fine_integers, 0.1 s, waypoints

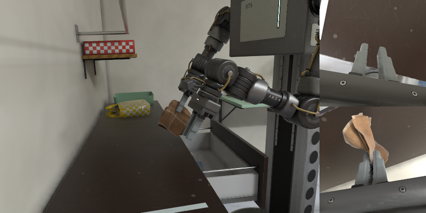R 436 -132 958, 49 -9 -86, 41 90 14, 4. L 547 114 940, 45 -15 -88, -24 -97 4, 18. Base. Camera 896 662 1162, -42 -89 -20, -90 43 -4
43558,-13225,95789,5932,25477,338,411,54727,11436,93965,29344,-3378,7231,1838,0,0,0

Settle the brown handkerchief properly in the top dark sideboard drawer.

40440,-13951,95289,2387,26235,-909,358,54747,11362,93976,29430,-3442,7261,1838,0,-2,5
